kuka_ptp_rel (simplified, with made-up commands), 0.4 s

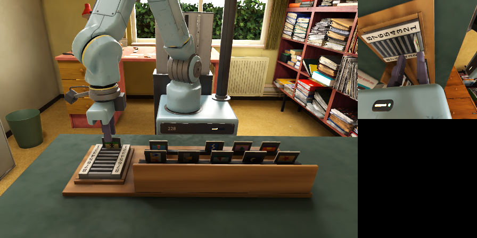R joints 32 28 8 111 -16 50 -125, 480 -195 82, -1 4 -100, -100 0 1, 25. Torso joints 493. Base. Camera 995 -36 355, -91 2 -42, 1 100 2

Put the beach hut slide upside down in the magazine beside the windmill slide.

PTP_REL {A1 5.36, A2 2.25, A3 7.20, A4 -7.43, A5 7.16, A6 14.20, A7 -10.62}
